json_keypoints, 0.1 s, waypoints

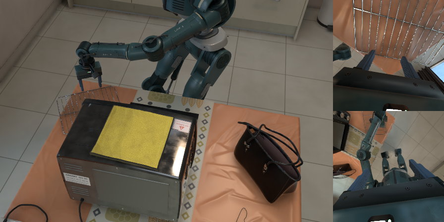R 352 2 1375, 0 0 -100, 0 -100 0, 110. L 564 10 803, 0 1 -100, 97 -23 0, 72. Camera 980 1274 2041, -37 -56 -74, -84 54 2
{"right": {"points": [352.2, 1.3, 1494.7, 352.4, 66.6, 1374.9, 352.4, -63.4, 1374.5]}, "left": {"points": [563.7, 9.4, 923.1, 608.8, -0.7, 803.1, 518.9, 20.7, 803.1]}}

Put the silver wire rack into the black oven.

{"left": {"points": [563.6, 10.6, 924.0, 608.8, 0.6, 804.0, 519.0, 21.9, 803.9]}}
